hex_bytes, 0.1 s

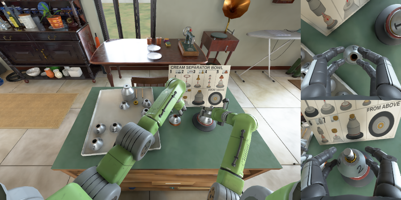R 354 587 478, -14 62 77, 98 18 3, 70, tips 18 -43 147, 18 43 147, -18 45 147, -18 -44 147. L 162 612 498, 18 96 22, 77 0 -64, 30, tips 18 23 146, 18 -23 146, -18 -23 146, -18 23 146. Base. Camera 702, 0 72 70, 100 0 0

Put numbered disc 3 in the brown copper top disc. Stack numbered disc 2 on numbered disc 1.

7CF81682F79B7FA78670F8008008008008008008007EA7F68008117F780A8157C6800800800C3A800800800800800800800800800800800800800800800
